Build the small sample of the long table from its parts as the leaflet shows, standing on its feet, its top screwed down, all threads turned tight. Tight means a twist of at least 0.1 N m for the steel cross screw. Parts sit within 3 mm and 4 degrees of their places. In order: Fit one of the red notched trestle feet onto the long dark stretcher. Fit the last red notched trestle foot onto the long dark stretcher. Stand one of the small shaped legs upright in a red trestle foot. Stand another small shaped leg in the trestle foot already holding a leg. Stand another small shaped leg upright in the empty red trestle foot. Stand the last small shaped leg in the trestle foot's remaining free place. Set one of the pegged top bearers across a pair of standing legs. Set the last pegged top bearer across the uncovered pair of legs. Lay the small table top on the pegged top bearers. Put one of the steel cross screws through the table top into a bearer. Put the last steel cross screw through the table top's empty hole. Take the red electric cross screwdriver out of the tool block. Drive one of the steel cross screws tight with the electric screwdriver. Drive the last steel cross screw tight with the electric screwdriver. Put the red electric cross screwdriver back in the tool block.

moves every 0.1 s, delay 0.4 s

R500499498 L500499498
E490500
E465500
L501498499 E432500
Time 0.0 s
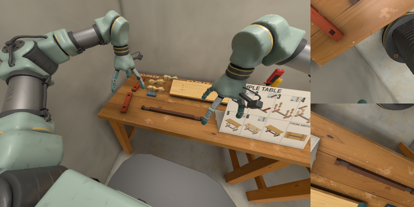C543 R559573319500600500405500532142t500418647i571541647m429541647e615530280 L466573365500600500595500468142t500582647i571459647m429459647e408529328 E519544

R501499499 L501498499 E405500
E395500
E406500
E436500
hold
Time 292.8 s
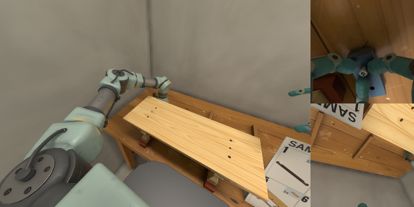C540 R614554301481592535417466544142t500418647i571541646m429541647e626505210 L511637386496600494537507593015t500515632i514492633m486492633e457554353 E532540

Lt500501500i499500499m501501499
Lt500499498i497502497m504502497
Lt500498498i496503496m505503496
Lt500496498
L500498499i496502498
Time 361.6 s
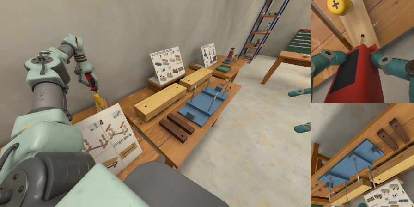C540 R614555301481592535417466544142t500418647i571541646m429541647e627505210 L396586403503600496419500442040t500522645i526482646m475483646e408536336 E532540

L500507496t502486494
L501506497t502486494m535512482
L501505498t502486494
L501503498t502486494
L501502498t502486494
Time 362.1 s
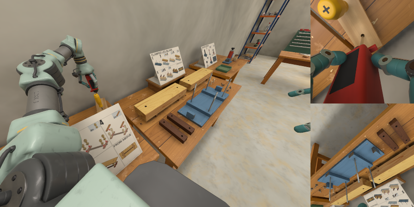C540 R614555301481592535417466544142t500418647i571541646m429541647e627505210 L395589403504600500410503456040t500522645i526482646m475483646e402538332 E532540

Lt502486494
Lt502486494
Lt502486494
Lt502486494
Lt502486494
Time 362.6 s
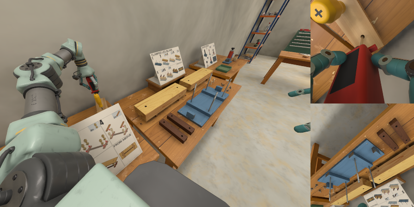C540 R614555302481592535417466545142t500418647i571541646m429541647e627505210 L395591403504600500410504457040t500522645i526482646m474483646e401540332 E532540

Lt502486494
Lt502486494
L500500498t502486494
L501503498t502486494
L501508498t502486494
L501514497t502486494
L499522497t502486494i463512480
L498529498499500500500t500478489i469522482m531521482
L497530499
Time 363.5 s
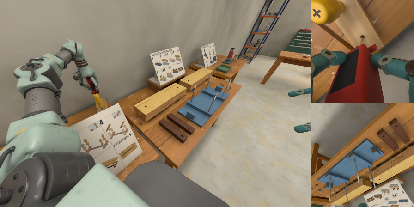C540 R614555302481592535417466544142t500418647i571541646m429541647e626505210 L396592403504600501410504457040t500522645i526482646m474483646e401540332 E532540

L500519499
L501512497t500477487i469518482m532518482
L502506497
L501503497
hold
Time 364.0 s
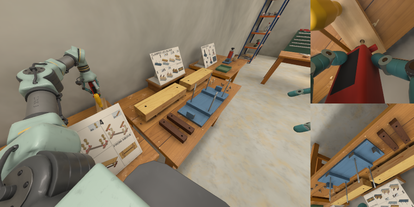C540 R614555302481592535417466545142t500418647i571541646m429541647e627505210 L395602402504600500410503457040t500522646i525484646m474485646e400544331 E532540

L500500498
hold
hold
hold
hold
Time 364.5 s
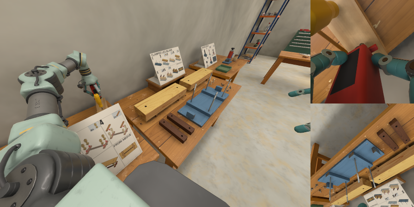C540 R614555302481592535417466544142t500418647i571541646m429541647e627505210 L395605403504600500410504457040t500522645i525484646m474484646e399546332 E532540

hold
L501498498t500484492i478512490m522512490
Lt500496499i495503499m506503499
Lt500501500i501500500m499500500
Lt500502500i502499500m498499500
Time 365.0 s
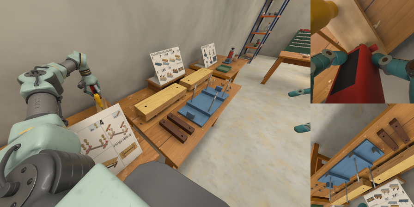C540 R614555302481592535417466544142t500418647i571541646m429541647e627505210 L395605402504600500410504457040t500522645i525484646m474484646e399546331 E532540

Lt500503499i502499499m498499499
Lt500507500i504498500m496498500
Lt500516501i511494500m489494500
L500498498t500515501i509496500m491495500
Li505498500m496497500
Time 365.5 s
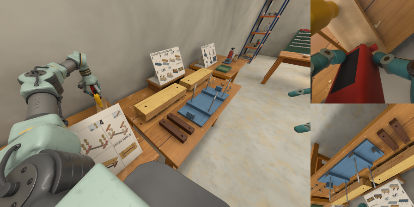C540 R614555302481592535417466544142t500418647i571541646m429541647e626505210 L395605403504600500410504457047t500526645i528482646m470483646e399546332 E532540

hold
L501497498
L502493498
L503486498t500501500
L503476498
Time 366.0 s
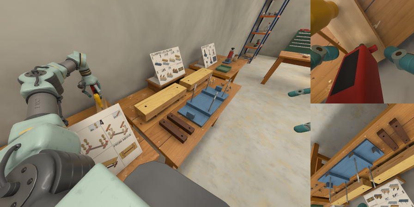C540 R614555302481592535417466544142t500418647i571541646m429541647e626505210 L395605403504600500410504457070t500542646i537478646m463478646e399546332 E532540

L504466498
L503457498
L502450498
L501447498
L501447498
L501452498
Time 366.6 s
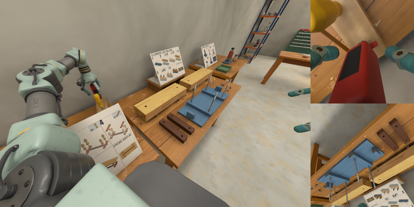C540 R614555302481592535417466544142t500418647i571541646m429541647e627505210 L396596402504600500410504457070t500543646i537478646m463478646e400542332 E532540

L500459498
L500469498
L501478498
hold
hold
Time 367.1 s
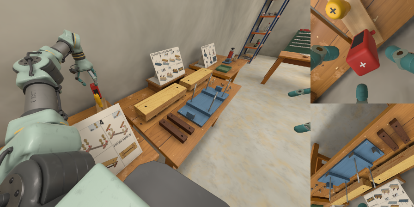C540 R614555302481592535417466544142t500418647i571541646m429541647e626505210 L397578403504600501410504457070t500543646i537478646m463478646e406532334 E532540

hold
hold
hold
hold
hold
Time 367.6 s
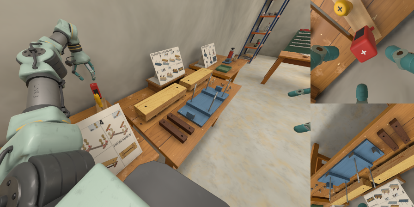C540 R614555302481592535417466544142t500418647i571541646m429541647e626505210 L397572403504600500410504457070t500543646i537478646m463478646e409529335 E532540

hold
hold
hold
hold
hold
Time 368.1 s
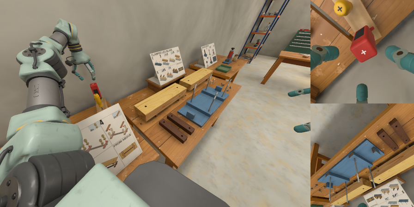C540 R614555302481592535417466544142t500418647i571541646m429541647e626505210 L397572403504600500410504457070t500543646i537478646m463478646e409529335 E532540

hold
hold
hold
hold
hold
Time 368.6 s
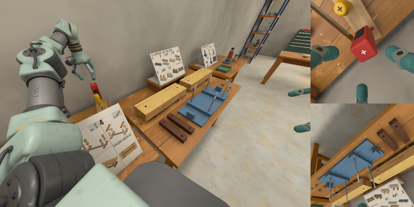C540 R614555302481592535417466544142t500418647i571541646m429541647e626505210 L397572403504600500410504457070t500543646i537478646m463478646e409529335 E532540

done
